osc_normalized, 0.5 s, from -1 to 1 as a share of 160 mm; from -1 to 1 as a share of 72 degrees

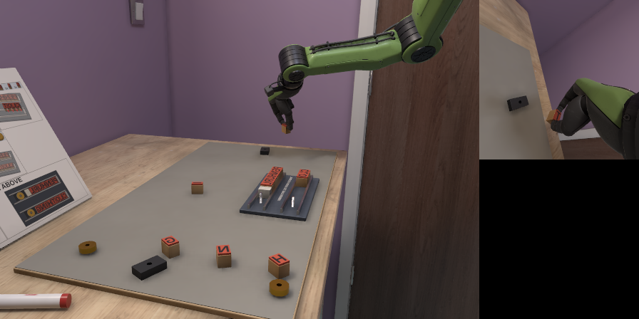R 340 -564 90, -29 -25 -92, 45 -89 10, 9, tips 15 29 124, 15 63 125, 6 45 63, -11 43 56. Base. Camera 430 548 320, 4 -96 -29, -100 -4 0

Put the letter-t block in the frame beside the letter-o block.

[-0.512, 0.487, -0.009, 0.041, 0.000, 0.045, 1.00, 0.000, 0.000, 0.000, 0.000, 0.000, 0.000, 0.000, 0.000, 0.000, 0.000, 0.000, 0.000, 0.000, 0.000, 0.000]
